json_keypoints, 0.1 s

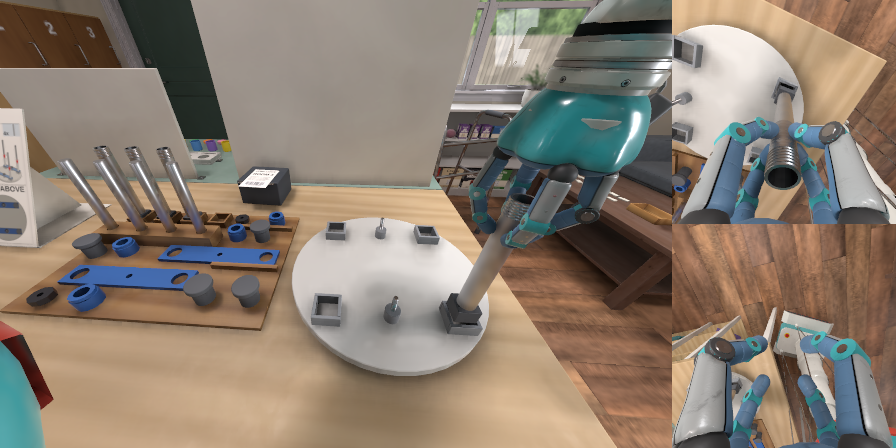R 299 -401 1141, 0 0 -100, -87 49 0, 46, tips 0 -30 123, 30 0 123, 0 30 123, -30 0 123. L 408 -9 986, 1 1 -100, 9 -100 -1, 18, tips 0 15 122, 16 0 122, 0 -17 122, -16 0 122. Base. Head 32 36. Camera 150 46 1129, 69 43 -59, 53 -85 0
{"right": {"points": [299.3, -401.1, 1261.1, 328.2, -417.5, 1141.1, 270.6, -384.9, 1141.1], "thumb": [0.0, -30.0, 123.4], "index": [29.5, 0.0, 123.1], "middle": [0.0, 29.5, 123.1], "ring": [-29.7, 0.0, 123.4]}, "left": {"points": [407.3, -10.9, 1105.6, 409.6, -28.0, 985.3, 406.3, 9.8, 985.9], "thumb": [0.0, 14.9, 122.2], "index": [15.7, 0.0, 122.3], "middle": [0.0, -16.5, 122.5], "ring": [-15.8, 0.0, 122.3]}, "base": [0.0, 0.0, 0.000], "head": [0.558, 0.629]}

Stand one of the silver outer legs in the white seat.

{"right": {"points": [299.4, -400.8, 1261.2, 328.5, -417.4, 1141.2, 270.4, -384.5, 1141.2], "thumb": [0.0, -30.1, 123.4], "index": [30.0, 0.0, 123.5], "middle": [0.0, 30.0, 123.5], "ring": [-30.0, 0.0, 123.5]}, "left": {"points": [407.6, -12.2, 1102.1, 409.3, -22.2, 982.0, 407.3, 1.0, 982.3], "thumb": [0.0, -6.4, 109.0], "index": [-15.3, -2.0, 99.4], "middle": [0.0, 16.2, 98.5], "ring": [15.2, -2.0, 100.4]}}
